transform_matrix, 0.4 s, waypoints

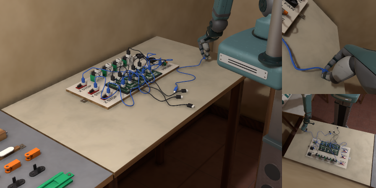R 573 -265 35, -4 -16 -99, 96 -27 1, 2, tips 15 34 124, 16 57 125, 6 44 65. Base. Camera -654 1175 867, 67 -56 -49, -64 -76 -1
matrix: 0.272 0.962 -0.039 0.573 0.949 -0.274 -0.156 -0.265 -0.161 0.006 -0.987 0.035; gripper: 0.002; thumb: 0.015 0.034 0.124; index: 0.016 0.057 0.125; middle: 0.006 0.044 0.065
base: 0.000 0.000 0.000

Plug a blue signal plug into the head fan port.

matrix: 0.328 0.943 -0.049 0.601 0.930 -0.331 -0.160 -0.322 -0.167 0.007 -0.986 0.115; gripper: 0.000; thumb: 0.016 0.040 0.123; index: 0.016 0.052 0.124; middle: 0.006 0.044 0.066
